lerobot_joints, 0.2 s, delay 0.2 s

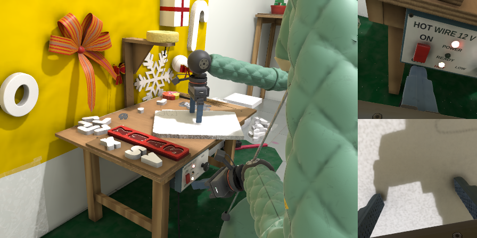R joints 18 33 -50 121 36 -103 10, 511 -107 433, 0 0 -100, 75 -66 0, 99. L joints -25 38 -52 121 118 61 90, 321 149 321, 86 5 -50, 7 -100 0, 0. Torso joints 444. Camera -75 787 827, 56 -75 -36, -79 -61 5
{"right_j1.pos": 17.7, "right_j2.pos": 33.4, "right_j3.pos": -49.9, "right_j4.pos": 121.0, "right_j5.pos": 35.7, "right_j6.pos": -103.5, "right_j7.pos": 10.1, "right_grip.pos": 90, "left_j1.pos": -24.8, "left_j2.pos": 37.9, "left_j3.pos": -51.7, "left_j4.pos": 120.6, "left_j5.pos": 117.9, "left_j6.pos": 61.0, "left_j7.pos": 89.7, "left_grip.pos": 0, "t1.pos": 443.8}

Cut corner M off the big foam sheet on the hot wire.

{"right_j1.pos": 17.6, "right_j2.pos": 33.3, "right_j3.pos": -49.9, "right_j4.pos": 120.9, "right_j5.pos": 35.7, "right_j6.pos": -103.3, "right_j7.pos": 10.0, "right_grip.pos": 90, "left_j1.pos": -24.7, "left_j2.pos": 37.8, "left_j3.pos": -51.7, "left_j4.pos": 120.3, "left_j5.pos": 117.9, "left_j6.pos": 60.9, "left_j7.pos": 89.8, "left_grip.pos": 0, "t1.pos": 443.8}
